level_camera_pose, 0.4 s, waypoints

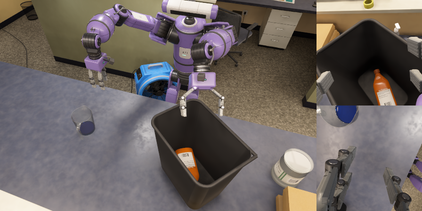R -311 803 922, 0 100 0, 33 0 94, 60. L 167 655 550, 0 67 -74, -100 0 0, 128. Camera 1124, 0 73 68, 100 0 0
R422701480500600500533500594060 L542664387500567426400500500128

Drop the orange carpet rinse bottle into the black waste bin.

done
